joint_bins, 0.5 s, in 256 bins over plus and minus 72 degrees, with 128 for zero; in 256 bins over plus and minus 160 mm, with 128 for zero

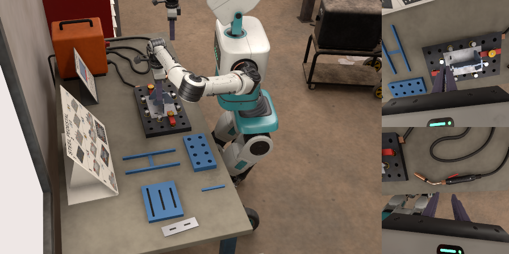R joints 119 78 -93 121 -71 108 46, 336 -350 178, 0 0 -100, -1 -100 0, 40. L joints 112 37 -96 107 109 -92 78, 413 138 147, -1 1 -100, 14 -99 -1, 5. Torso joints 312. Base. Camera 401 1652 1308, -6 -75 -66, -100 7 2

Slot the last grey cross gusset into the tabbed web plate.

128 128 128 128 128 128 128 79 126 121 128 126 127 131 134 1 128 128 128 128
